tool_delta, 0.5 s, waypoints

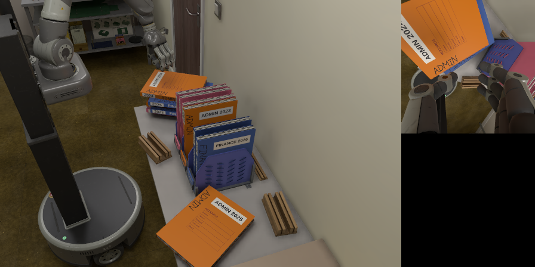R -184 863 1466, 28 93 -23, 68 -36 -64, 47, tips 0 -36 176, 30 33 179, 0 34 179, -30 34 178. Base. Camera 1181, 1 67 74, 100 -1 0

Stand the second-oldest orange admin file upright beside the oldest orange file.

R513311552453522464501t500500500i500502500m500500500r500500500 B500500500
